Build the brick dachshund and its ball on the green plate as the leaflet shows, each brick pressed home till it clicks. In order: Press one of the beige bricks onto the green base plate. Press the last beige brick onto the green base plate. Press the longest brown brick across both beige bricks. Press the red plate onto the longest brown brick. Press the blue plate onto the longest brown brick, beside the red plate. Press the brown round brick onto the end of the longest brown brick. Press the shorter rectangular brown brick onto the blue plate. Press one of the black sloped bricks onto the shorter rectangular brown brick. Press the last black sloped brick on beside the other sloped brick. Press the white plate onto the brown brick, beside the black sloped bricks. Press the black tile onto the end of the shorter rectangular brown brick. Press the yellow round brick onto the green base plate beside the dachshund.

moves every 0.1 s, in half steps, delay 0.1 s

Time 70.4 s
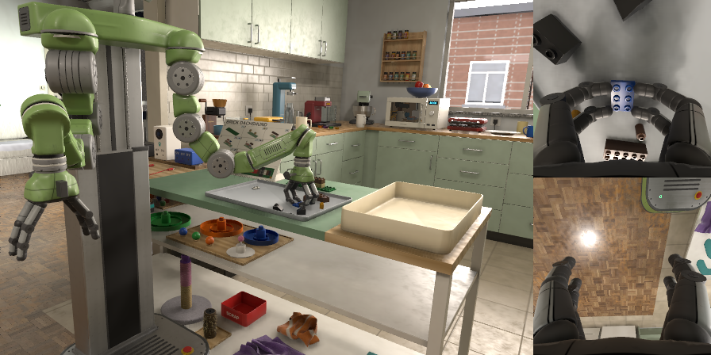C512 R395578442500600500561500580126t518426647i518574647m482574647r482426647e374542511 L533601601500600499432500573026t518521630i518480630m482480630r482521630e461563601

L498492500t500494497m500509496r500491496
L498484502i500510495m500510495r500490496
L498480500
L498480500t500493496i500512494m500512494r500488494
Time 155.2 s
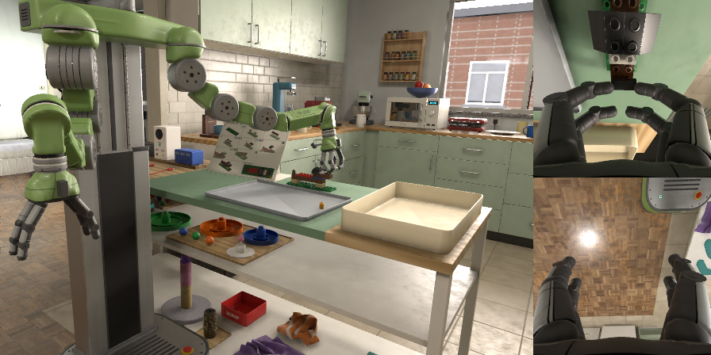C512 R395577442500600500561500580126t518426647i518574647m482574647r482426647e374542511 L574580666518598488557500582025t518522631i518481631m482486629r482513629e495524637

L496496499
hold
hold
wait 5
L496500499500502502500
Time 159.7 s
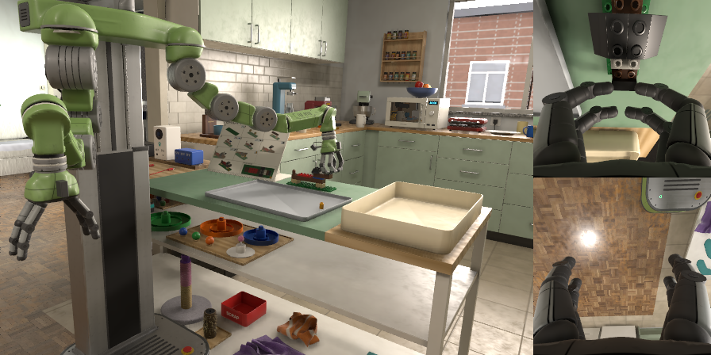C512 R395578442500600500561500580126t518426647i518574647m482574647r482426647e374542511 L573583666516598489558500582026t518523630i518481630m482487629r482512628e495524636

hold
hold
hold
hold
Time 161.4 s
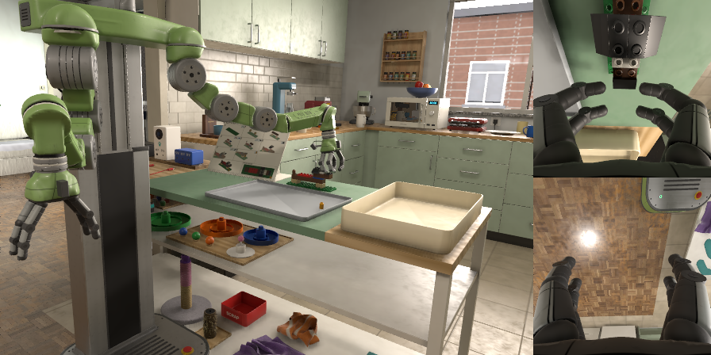C512 R395577442500600500561500580126t518426647i518574647m482574647r482426647e374542511 L573580665516598489557500582041t518529631i518472631m482472631r482528631e494524636

L484484458501488504500
L477500435501480506500
L471510416502474510500
L469514406502472510500
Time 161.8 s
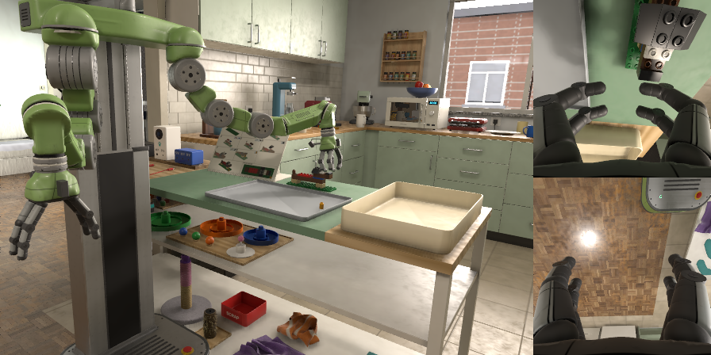C512 R395577442500600500561500580126t518426647i518574647m482574647r482426647e374542511 L569580653513599492545501589041t518529631i518472631m482472631r482528631e490532628

L466516401502472510500
L464516399500470510500
L466514401500470512500
L466516401500470512500
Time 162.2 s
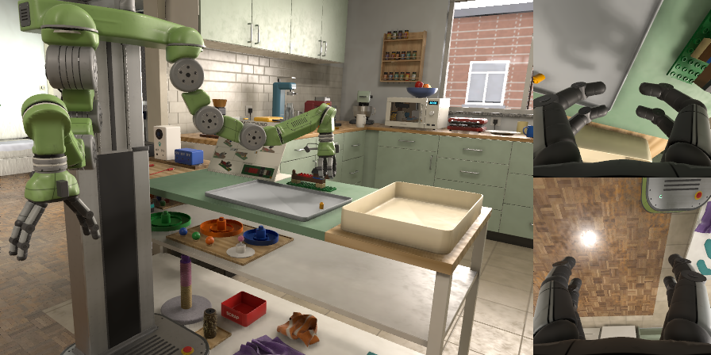C512 R395578442500600500561500580126t518426647i518574647m482574647r482426647e374542511 L561583631508600496525502597041t518529631i518472631m482472631r482528631e484541616

L466516401502470510500
L466516401502470510500
L468514402500470510500
L467516407500472510500
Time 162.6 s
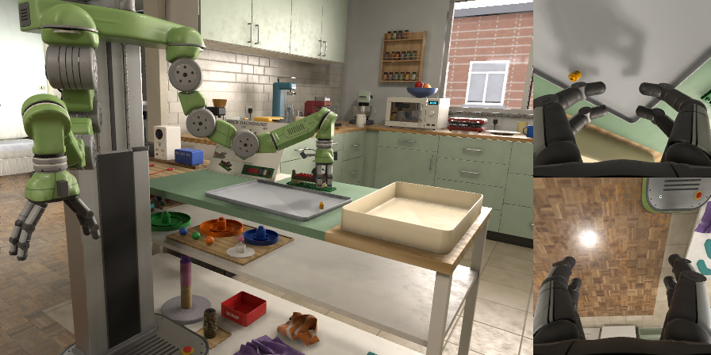C512 R395578442500600500561500580126t518426647i518574647m482574647r482426647e374542511 L554587610501600499502501600041t518529631i518472631m482472631r482528631e480546605

L471514418500476510500
L476510433500480508500
L482510451501484506500
L487512468501488504500
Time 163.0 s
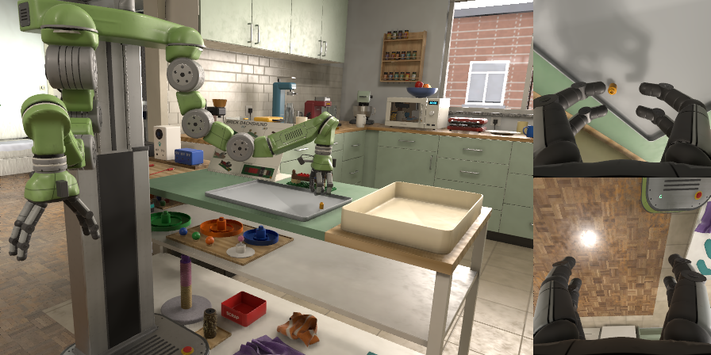C512 R395578442500600500561500580126t518426647i518574647m482574647r482426647e374542511 L549589596496600499487500599041t518529631i518472631m482472631r482528631e478547600

L493514483
L497514496
L500508500
hold
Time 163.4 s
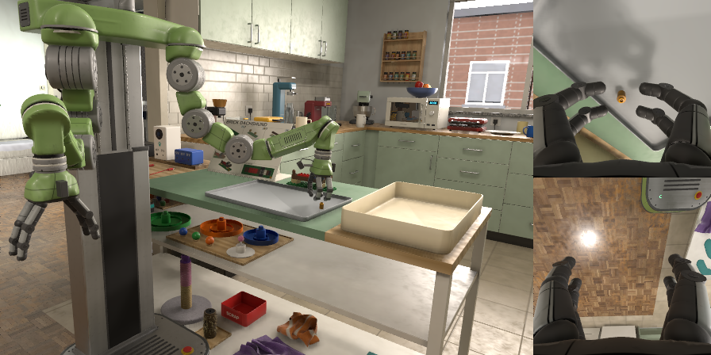C512 R395578442500600500561500580126t518426647i518574647m482574647r482426647e374542511 L548593593495600499483500599041t518529631i518472631m482472631r482528631e477549598

hold
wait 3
L498500502
hold
hold
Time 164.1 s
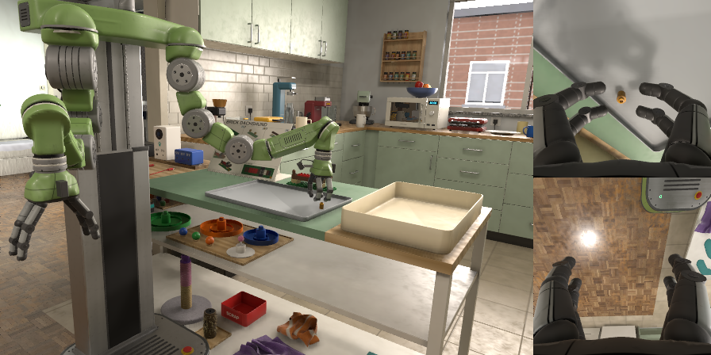C512 R395578442500600500561500580126t518426647i518574647m482574647r482426647e374542511 L549593593495600499483500599041t518529631i518472631m482472631r482528631e477549598

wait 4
L494504499
L491512498
L493516497
L496516499
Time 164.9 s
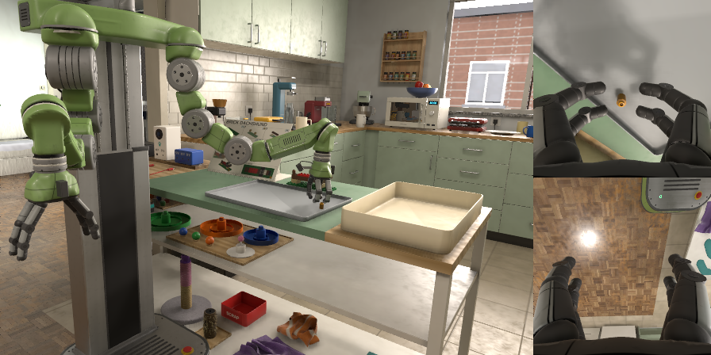C512 R395578442500600500561500580126t518426647i518574647m482574647r482426647e374542511 L548595592495600499483500599041t518529631i518472631m482472631r482528631e476551598

L498512500
L498510500
L498504500
hold
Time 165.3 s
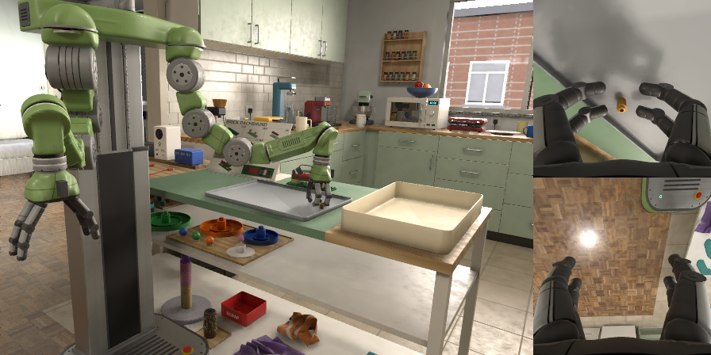C512 R395578442500600500561500580126t518426647i518574647m482574647r482426647e374542511 L548598592495600499483500599041t518529631i518472631m482472631r482528631e476551598

hold
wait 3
L498500502498500498500t500494500i500506500m500506500r500494500
Lt500488500i500511500m500511500r500489500
Lt500488500i500512500m500512500r500488500
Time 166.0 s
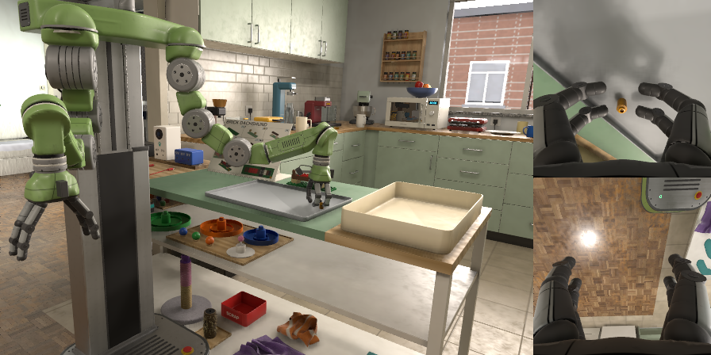C512 R395578442500600500561500580126t518426647i518574647m482574647r482426647e374542511 L548598592495600498483501599032t518523631i518476631m482476631r482524631e475552599

Lt500492500i500512500m500512500r500488500
Lt500495500i500505500m500505500r500495500
Lt500495500i500505500m500505500r500495500
Lt500506499i500501499m500502499r500498499
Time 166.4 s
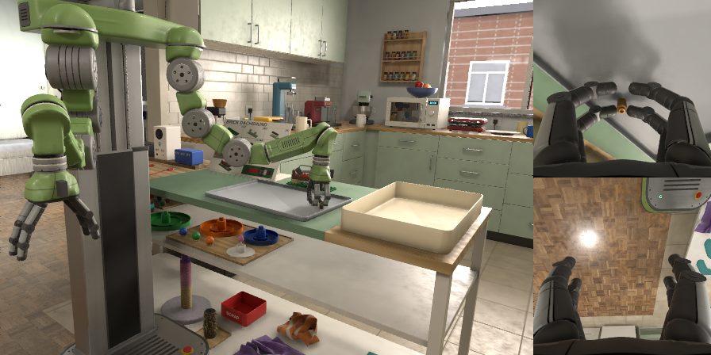C512 R395578442500600500561500580126t518426647i518574647m482574647r482426647e374542511 L548598592495600498483501599012t518514631i518486631m482486631r482514631e475552599

Lt500504498i500506497m500506497r500494497
Lt500501497i500510494m500511494r500489494
Lt500494496i500512493m500514492r500486492
Lt500495498i500508496m500512493r500488493
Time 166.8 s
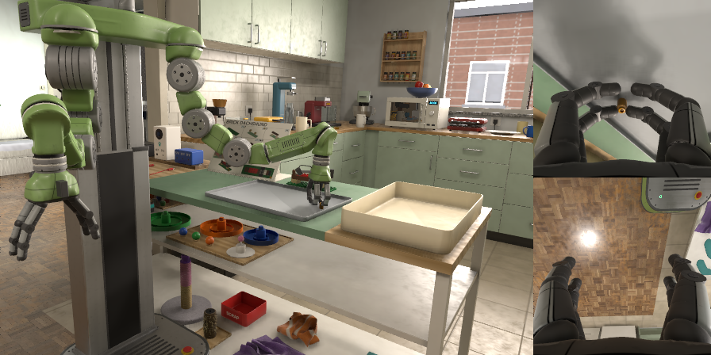C512 R395578442500600500561500580126t518426647i518574647m482574647r482426647e374542511 L548598592496600498483501599005t518515628i518495626m482487630r482513630e475552599

Lm500513492r500487492
Lt500499500
L498498500
L498494500
L498490500
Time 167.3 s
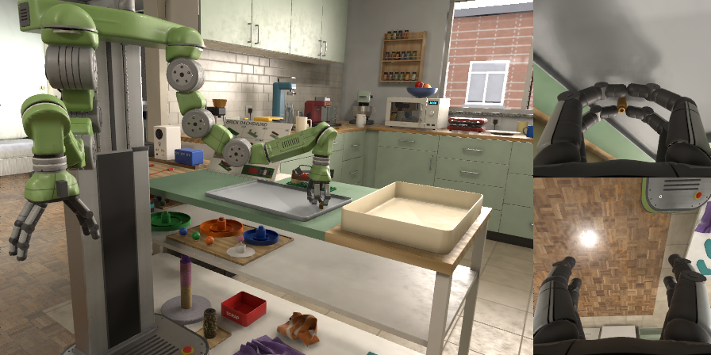C512 R395578442500600500561500580126t518426647i518574647m482574647r482426647e374542511 L548597592495600498483501599000t518513627i518498624m482487630r482513630e475552599

L498484500
L498480500
L498480500
L498484500
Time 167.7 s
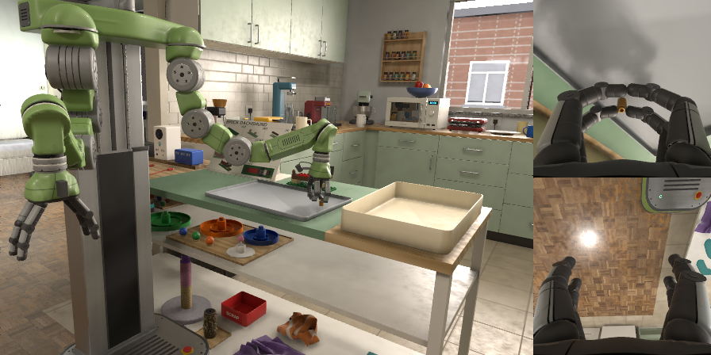C512 R395578442500600500561500580126t518426647i518574647m482574647r482426647e374542511 L547594592496600498483501599000t518513627i518498624m482487630r482513630e476551598

L500490500
hold
hold
hold
L500494508500496500500
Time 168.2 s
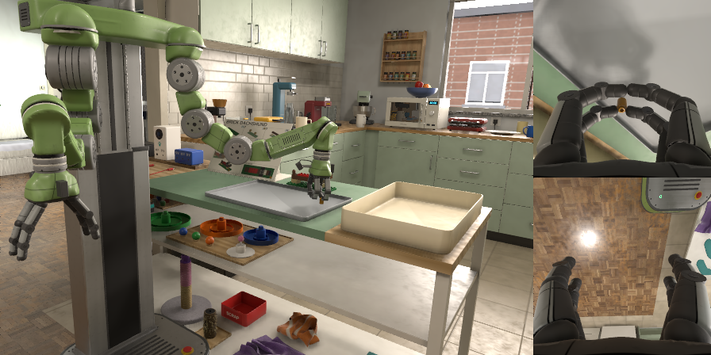C512 R395578442500600500561500580126t518426647i518574647m482574647r482426647e374542511 L548593592495600498483501599000t518513627i518498624m482487630r482513630e476550598

L504490522500488500500
L514492550500472500500
L524496577502456500500
L529498594502448498500
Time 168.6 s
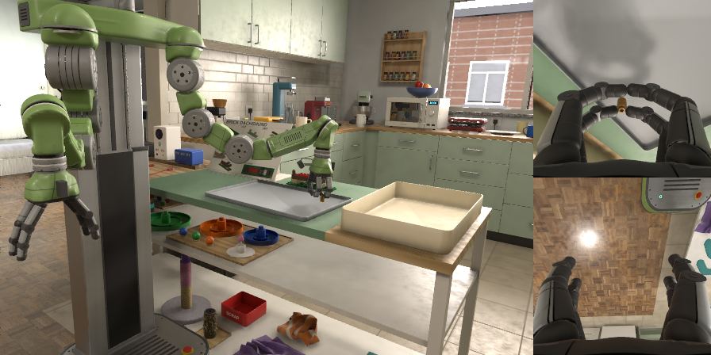C512 R395578442500600500561500580126t518426647i518574647m482574647r482426647e374542511 L550592600495600498469501595000t518513627i518498624m482487630r482513630e479549602

L533496602502442498500
L531496602502440498500
L531496602502440498500
L531496602502442498500
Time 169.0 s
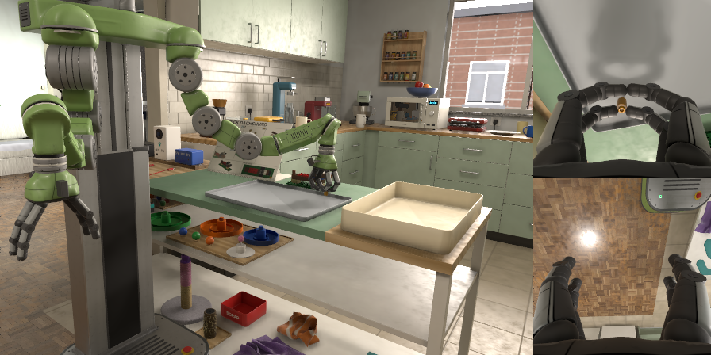C512 R395577442500600500561500580126t518426647i518574647m482574647r482426647e374542511 L557592622497600497431500573000t518513627i518498624m482487630r482513630e486545612

L533496602502442498500
L530496600502442498500
L529494594502444498500
L524494581502452498500
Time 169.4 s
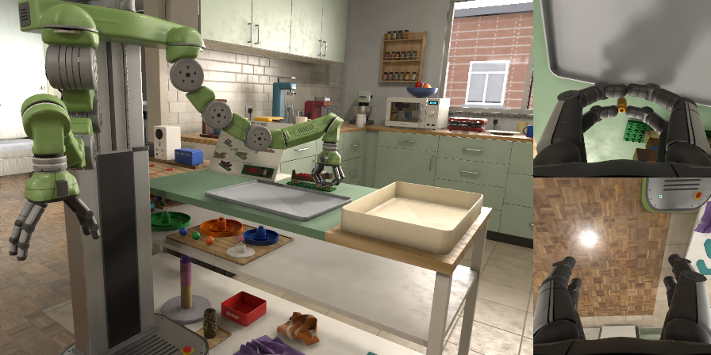C512 R395577442500600500561500580126t518426647i518574647m482574647r482426647e374542511 L565591644499600497407500537000t518513627i518498624m482487630r482513630e493537623

L519496566502462498500
L513504544502474498500
L507510527502484498500
L502516512502492500500
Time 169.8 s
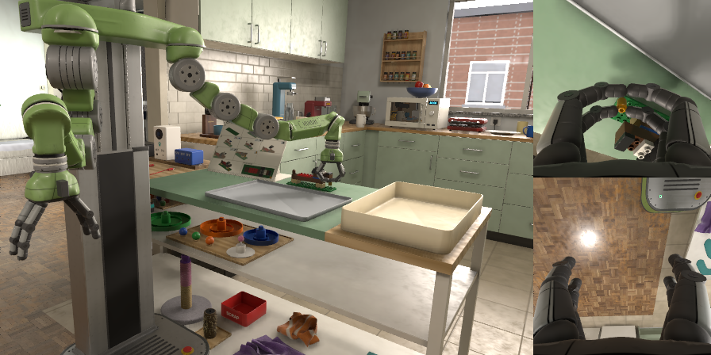C512 R395577442500600500561500580126t518426647i518574647m482574647r482426647e374542511 L569592656500600497401500512000t518513627i518498624m482487630r482513630e497529629

L500516502
hold
hold
L498498498
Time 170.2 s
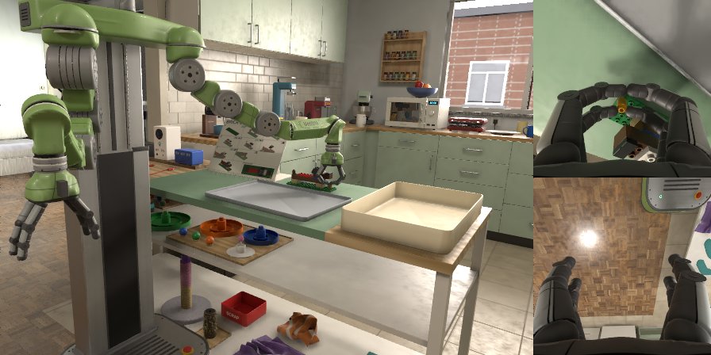C512 R395578442500600500561500580126t518426647i518574647m482574647r482426647e374542511 L569595657500600498400500509000t518513627i518498624m482487630r482513630e498528630

hold
hold
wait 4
L494496499502500498500
L490496500503500495500
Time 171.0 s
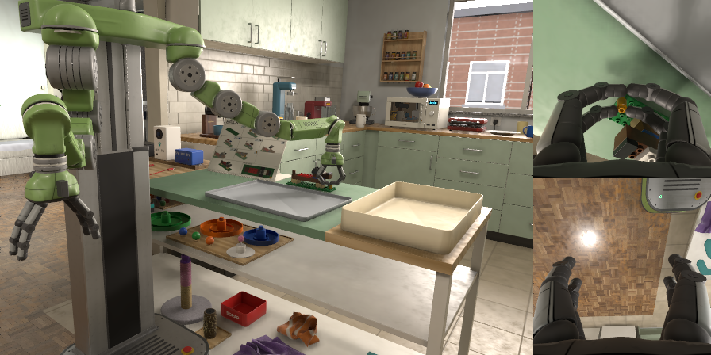C512 R395577442500600500561500580126t518426647i518574647m482574647r482426647e374542511 L569595657501600498400501510000t518513627i518498624m482487630r482513630e497530629

L492498500
L496500501
L498502500
L498506500
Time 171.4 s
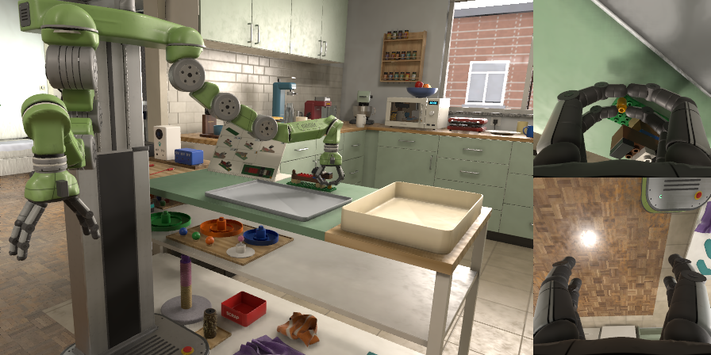C512 R395577442500600500561500580126t518426647i518574647m482574647r482426647e374542511 L569595657502600499400502510000t518513627i518498624m482487630r482513630e496532629

L498508498
L496508499
L496508499
L496512499
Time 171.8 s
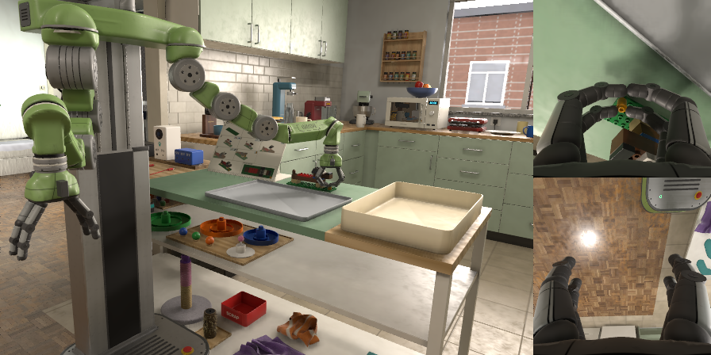C512 R395578442500600500561500580126t518426647i518574647m482574647r482426647e374542511 L569597657502600499400502509000t518513627i518498624m482487630r482513630e496532629

hold
hold
hold
hold
hold
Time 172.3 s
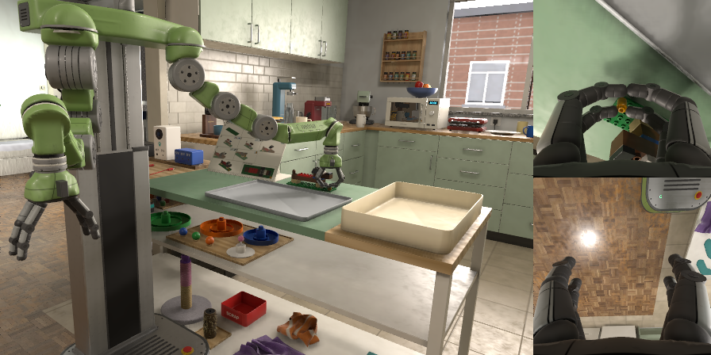C512 R395578442500600500561500580126t518426647i518574647m482574647r482426647e374542511 L569597658503600500400503509000t518513627i518498624m482487630r482513629e496532629

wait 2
L496508499
hold
Lm500513493
L496506499
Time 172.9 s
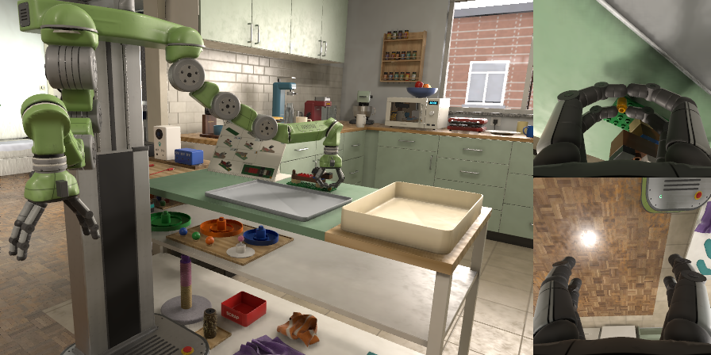C512 R395578442500600500561500580126t518426647i518574647m482574647r482426647e374542511 L569597658502600500400502509000t518513627i518498624m482487629r482513629e496532629

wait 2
L496504499t500501500i500499501m500511494r500488494
L496502499t500503501i500492503m500504497r500496497
Lt500506503i500484505m500496500r500504500
Lt500507503i500483505m500493501r500507501
Lm500492502r500508502
Li500494502
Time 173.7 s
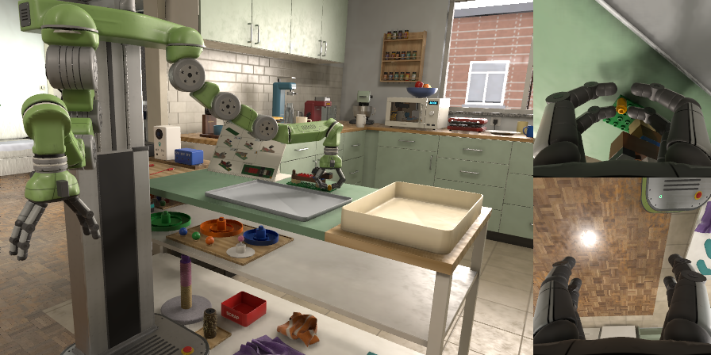C512 R395577442500600500561500580126t518426647i518574647m482574647r482426647e374542511 L569598658502600499400502509022t518520630i518482630m482482630r482518630e496532629

Lm500498501r500502501
hold
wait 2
L498480500t500505500i500494500m500495500r500505500
L498460500t500510500i500489500m500489500r500510500
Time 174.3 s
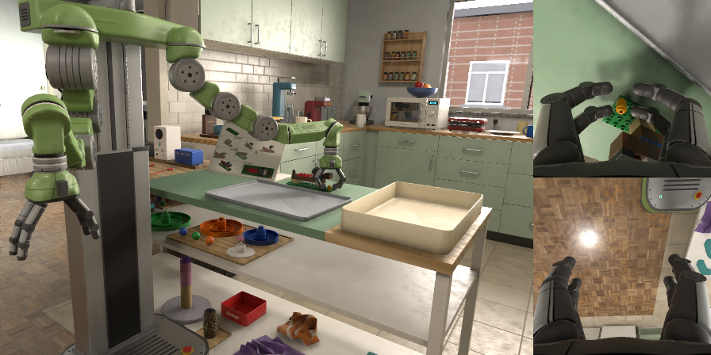C512 R395577442500600500561500580126t518426647i518574647m482574647r482426647e374542511 L568598658502600499400502509025t518521630i518480631m482479631r482521631e496532629

L498442498t500514505i500484506m500484506r500515506
L496430499t500514510i500483513m500482513r500518513
L491426498t500518516i500481515m500482515r500519515
L485428495t500518511i500486509m500486509r500514509
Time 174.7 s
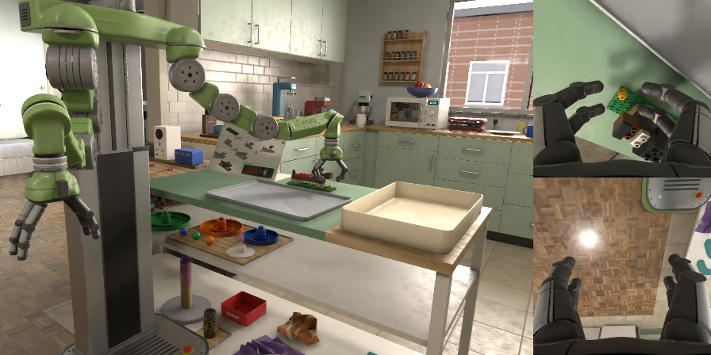C512 R395577442500600500561500580126t518426647i518574647m482574647r482426647e374542511 L568585658503600499400503509059t519537637i518462640m482461640r482538640e496531629

L469430488500500502500t500519506i500482504m500483504r500517504
L451434481501500504500t500517501i500482501m500482501r500518501
L447446478t500519500i500480501m500480501r500521501
L453458479501500504500t500517499i500483500m500483500r500518500
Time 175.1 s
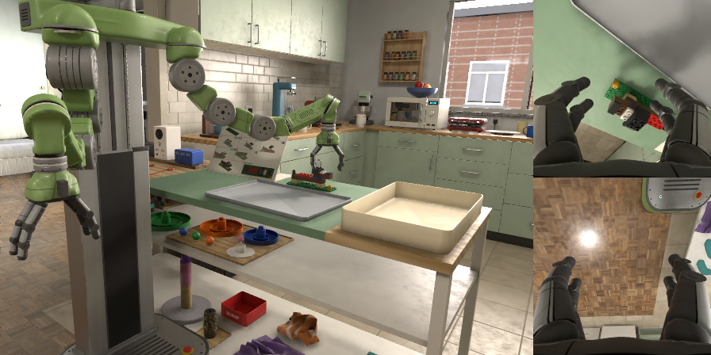C512 R395577442500600500561500580126t518426647i518574647m482574647r482426647e374542511 L561571655502600500400502509104t519560647i518440647m482440647r482560647e491533627

L464472485t500512500i500489500
L476482493t500504500
L487492496t500501500
hold
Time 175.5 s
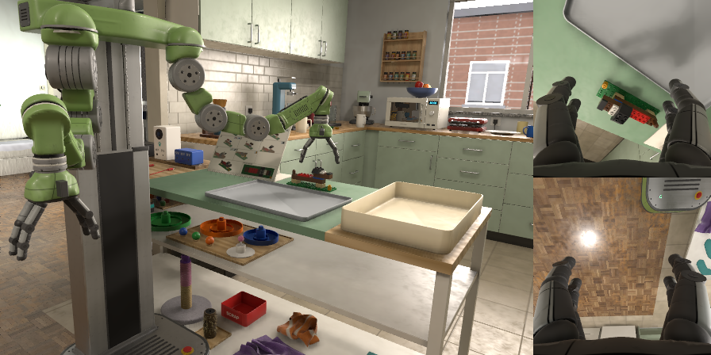C512 R395578442500600500561500580126t518426647i518574647m482574647r482426647e374542511 L555565652501600500400501510126t519574647i518426646m482426647r482574647e488531625

Le500484500
hold
hold
L498498500500500500500
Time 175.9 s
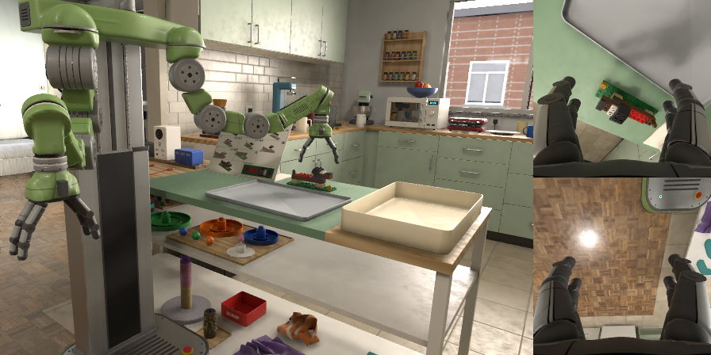C512 R395577442500600500561500580126t518426647i518574647m482574647r482426647e374542511 L555565652500600500400500509126t519574646i518426647m482426647r482574647e488530625

L498498500
hold
hold
hold
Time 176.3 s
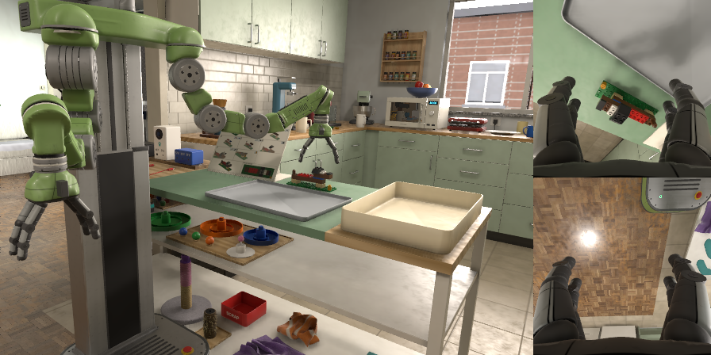C512 R395577442500600500561500580126t518426647i518574647m482574647r482426647e374542511 L555565652500600500400500509126t519574646i518426647m482426647r482574647e488530625

hold
hold
hold
hold
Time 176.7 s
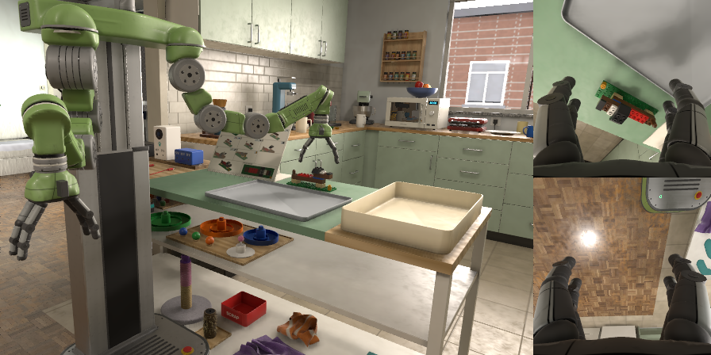C512 R395577442500600500561500580126t518426647i518574647m482574647r482426647e374542511 L555565652500600500400500509126t519574646i518426647m482426647r482574647e488530625

hold
hold
hold
hold
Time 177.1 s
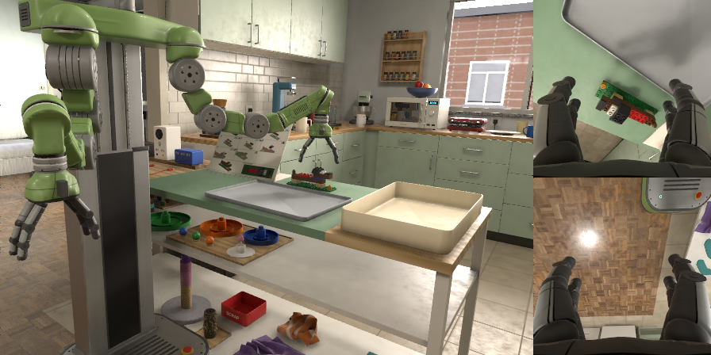C512 R395577442500600500561500580126t518426647i518574647m482574647r482426647e374542511 L555565652500600500400500509126t519574646i518426647m482426647r482574647e488530625

done
